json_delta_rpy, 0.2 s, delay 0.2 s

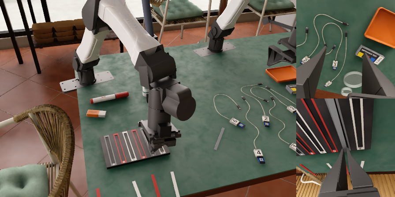R 496 -235 26, 25 -15 -96, 17 98 -11, 7. L 398 296 119, -4 -3 -100, 2 100 -3, 75. Camera 963 -473 610, -71 34 -62, 43 90 0

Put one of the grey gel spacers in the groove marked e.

{"right": {"rotation": {"roll": -0.2, "pitch": -0.1, "yaw": 0.0}, "grip": 0.06}}
